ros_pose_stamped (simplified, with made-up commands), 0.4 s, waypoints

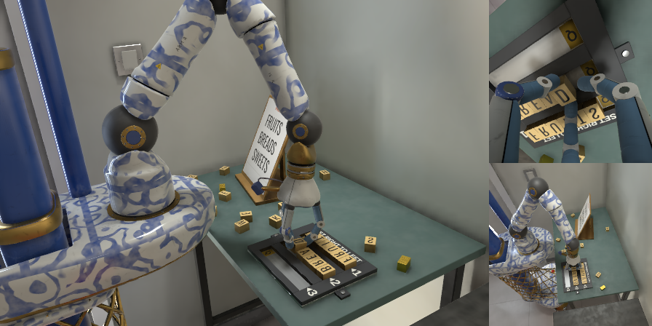R 342 -177 42, -13 -1 -99, 86 49 -12, 29, tips 0 -23 146, 16 9 145, -22 13 147. Base. Camera -68 -804 523, 40 84 -36, 89 -46 -8
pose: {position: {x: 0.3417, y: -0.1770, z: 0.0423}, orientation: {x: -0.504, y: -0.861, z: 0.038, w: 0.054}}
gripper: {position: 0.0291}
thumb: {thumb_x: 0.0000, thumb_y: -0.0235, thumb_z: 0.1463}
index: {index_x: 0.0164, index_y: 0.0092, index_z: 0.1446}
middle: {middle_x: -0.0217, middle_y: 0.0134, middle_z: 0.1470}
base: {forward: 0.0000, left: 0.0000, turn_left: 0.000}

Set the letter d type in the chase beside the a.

pose: {position: {x: 0.3425, y: -0.1778, z: 0.0345}, orientation: {x: -0.505, y: -0.863, z: 0.014, w: 0.016}}
gripper: {position: 0.0146}
thumb: {thumb_x: 0.0000, thumb_y: -0.0193, thumb_z: 0.1449}
index: {index_x: 0.0161, index_y: 0.0090, index_z: 0.1445}
middle: {middle_x: -0.0172, middle_y: 0.0071, middle_z: 0.1449}
